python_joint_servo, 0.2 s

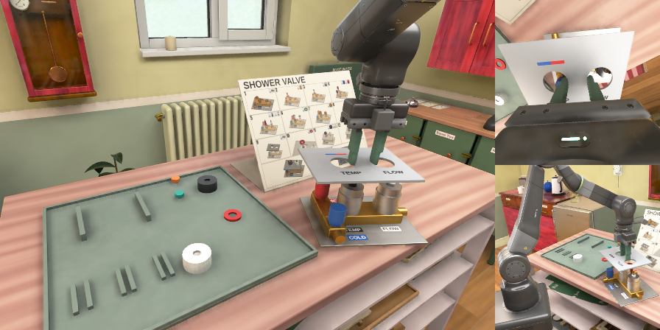R joints -10 32 89 0 58 3, 533 18 158, 0 0 -100, 11 -99 0, 36. Torso joints 491. Base. Camera -36 252 418, 89 1 -45, 3 -100 3
arm.servo_j([-0.174, 0.562, 1.562, 0.002, 1.013, 0.060])
arm.gripper.move(0.036)
torso.move(0.491)
base.move(0.000, 0.000, 0.000)

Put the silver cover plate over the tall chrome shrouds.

arm.servo_j([-0.114, 0.596, 1.574, 0.001, 0.968, 0.018])
arm.gripper.move(0.026)
